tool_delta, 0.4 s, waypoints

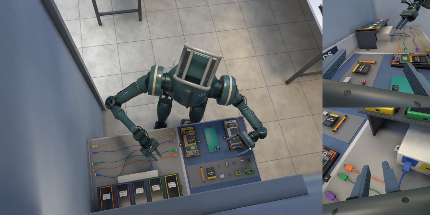R 55 1555 216, 54 66 -52, -69 0 -72, 24. L 523 1515 276, -90 7 -44, -39 35 85, 110. Base. Camera 2515, 5 94 33, 100 -5 0

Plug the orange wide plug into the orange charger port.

R508463523538499467500 L500500500
